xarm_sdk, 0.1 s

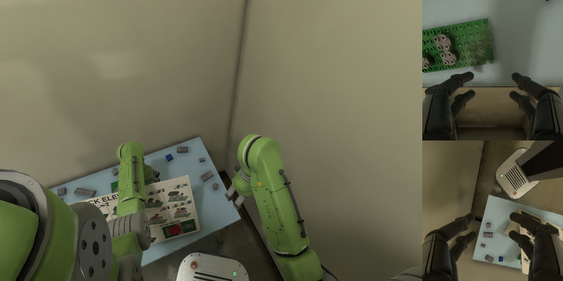R 344 -54 312, 0 0 -100, -77 63 0, 60, tips 18 -38 146, 18 37 147, -18 37 147, -18 -38 147. L 401 368 76, -8 -2 -100, 38 -92 -1, 64, tips 19 40 147, 18 -40 146, -18 -40 147, -18 40 147. Base. Camera 103 13 932, 57 10 -81, 17 -99 0
right.set_servo_cartesian([344.3, -53.9, 312.3, 180.0, -0.2, -129.3])
right.set_gripper_position(402)
right.move_thumb(18.4, -38.1, 146.4)
right.move_index(18.4, 37.5, 146.5)
right.move_middle(-18.4, 37.5, 146.5)
right.move_ring(-18.4, -38.0, 146.5)
left.set_servo_cartesian([401.0, 367.6, 76.2, -179.2, 4.5, 22.6])
left.set_gripper_position(432)
left.move_thumb(18.8, 39.8, 147.0)
left.move_index(18.4, -40.3, 146.5)
left.move_middle(-18.4, -39.8, 146.6)
left.move_ring(-18.4, 39.6, 146.6)
base.move(0.0, 0.0, 0.0)

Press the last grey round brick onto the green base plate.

right.set_servo_cartesian([344.4, -53.7, 312.3, 180.0, -0.1, -129.3])
right.set_gripper_position(403)
right.move_thumb(18.4, -38.7, 146.8)
right.move_index(18.4, 37.7, 146.6)
right.move_middle(-18.4, 37.7, 146.6)
right.move_ring(-18.4, -38.5, 146.6)
left.set_servo_cartesian([409.3, 313.4, 78.6, -179.7, 4.7, 15.5])
left.move_middle(-18.4, -39.6, 146.7)
left.move_ring(-18.4, 39.6, 146.7)
